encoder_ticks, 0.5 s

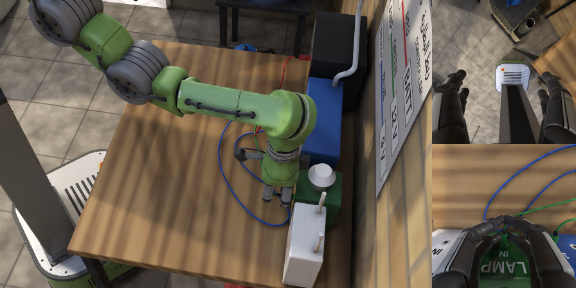R joints 61 15 28 60 133 129 24, 320 -624 57, 0 0 -100, 65 76 0, 0, tips 19 -4 145, 18 5 145, -18 11 146, -18 -12 146. L joints -15 -42 75 82 115 154 -140, 371 117 138, 0 0 -100, 0 -100 0, 126, tips 18 74 147, 18 -74 147, -18 -74 147, -18 74 147. Torso joints 802. Base. Camera -70 -1006 934, 33 51 -80, 83 -56 -1
2738,2215,2368,2731,3566,3518,2316,0,19,-4,145,18,5,145,-18,11,146,-18,-12,146,1873,1567,2902,2985,3352,3803,454,126,18,74,147,18,-74,147,-18,-74,147,-18,74,147,802,0,0,2048

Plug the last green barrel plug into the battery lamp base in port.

2737,2210,2380,2734,3555,3535,2306,30,19,-23,147,18,23,147,-18,24,147,-18,-25,147,1873,1567,2902,2984,3352,3803,454,126,18,74,147,18,-74,147,-18,-74,147,-18,74,147,802,0,0,2048
